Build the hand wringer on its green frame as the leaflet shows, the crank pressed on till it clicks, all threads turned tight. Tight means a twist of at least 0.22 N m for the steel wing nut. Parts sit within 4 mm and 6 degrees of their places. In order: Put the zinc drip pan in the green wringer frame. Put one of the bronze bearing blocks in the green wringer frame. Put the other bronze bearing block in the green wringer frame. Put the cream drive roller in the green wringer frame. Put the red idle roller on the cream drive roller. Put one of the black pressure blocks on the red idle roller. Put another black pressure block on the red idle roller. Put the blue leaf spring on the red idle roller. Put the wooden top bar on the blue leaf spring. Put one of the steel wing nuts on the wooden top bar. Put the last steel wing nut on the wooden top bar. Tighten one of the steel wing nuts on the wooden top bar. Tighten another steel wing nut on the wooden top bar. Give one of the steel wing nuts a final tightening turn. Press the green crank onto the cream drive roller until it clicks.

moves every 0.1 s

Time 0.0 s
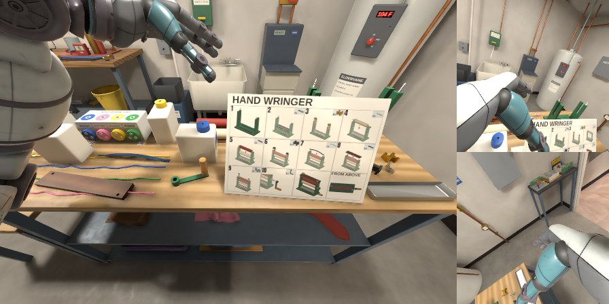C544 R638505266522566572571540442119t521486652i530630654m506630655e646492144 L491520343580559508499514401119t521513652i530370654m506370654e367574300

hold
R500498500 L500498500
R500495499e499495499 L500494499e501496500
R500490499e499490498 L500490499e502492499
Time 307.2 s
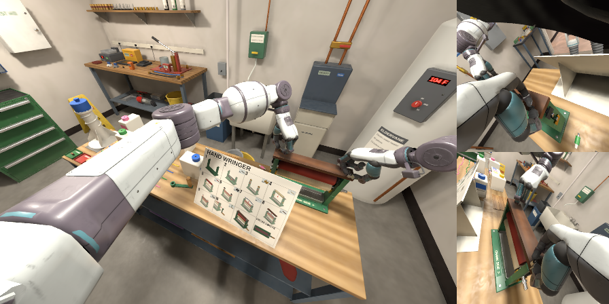C544 R623623345499600501459499591000t517543632i527571635m509555579e672554216 L561623384500600501452500588001t529456633i527425636m509444578e463565346

R497499500499513499500
R497499500499525499500
R497499499499531499500
R496499499499534499500
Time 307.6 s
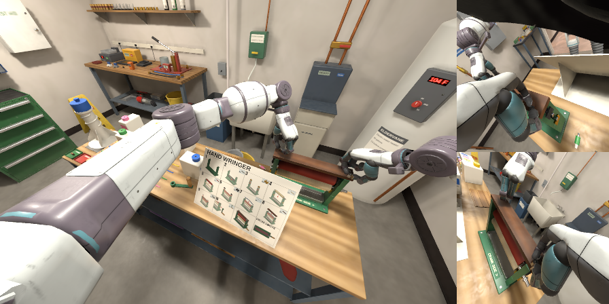C544 R623623345499600500487500599001t516543632i527572635m509556579e672554215 L561623384500600501452500588001t529456633i527425636m509444578e463565346

R496499500499537499500t514523489i504482489
R496499500500540499500
R496498500500532499500
R496498500500517499500
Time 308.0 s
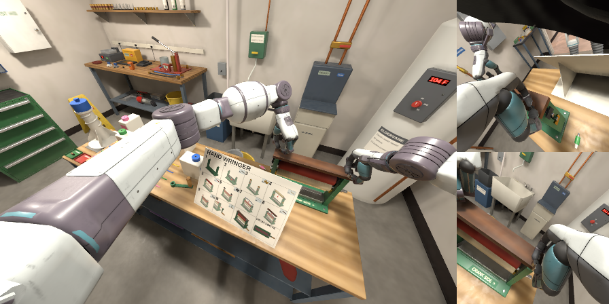C544 R622623345498600501535500594000t513543632i527571635m509556579e671558220 L561623384500600500452500588001t529456633i527425636m509444578e463565346

Rt519523488i504482489
hold
hold
R498499500499501500500 L497500499500501499500
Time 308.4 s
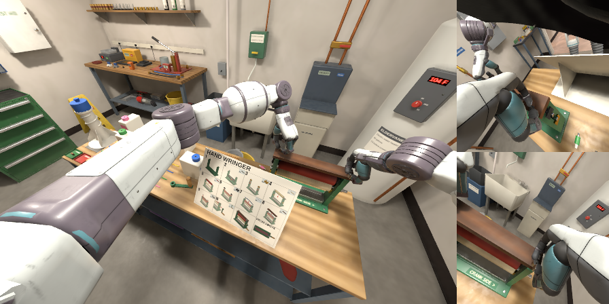C544 R622623345499600501538500592000t513543632i527571635m509556579e671559220 L561623384500600501452500588001t529456633i527425636m509444578e463565346

R500500501500500500500t515518492i503486492 L500501501500500499500t499484492i503516491
Rt506506498i501495498 Lt499495498i501506498
Rt499500500i499500500 L499501500500501500500t499501500i499500500
Rt499499500i499501500 Lt499501500i500499500
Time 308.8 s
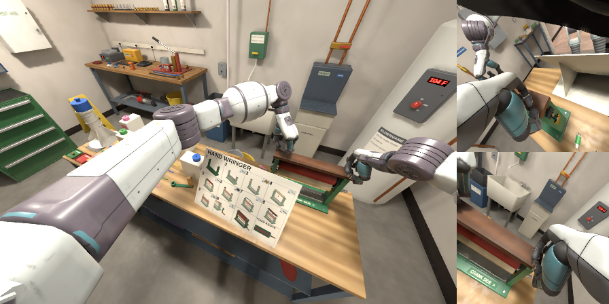C543 R623623346498600502537499593000t512543632i528571635m509556579e672558220 L562623385501600501451500587002t530457633i527425637m509444578e464566347

Rt501499500 Lt499502500
Rt503499500i500502500 Li501500500
Rt503497500i499504500 Lt499504500i500498500
Rt506493501i498510500m500499504 Lt497509501i499494499m500501504
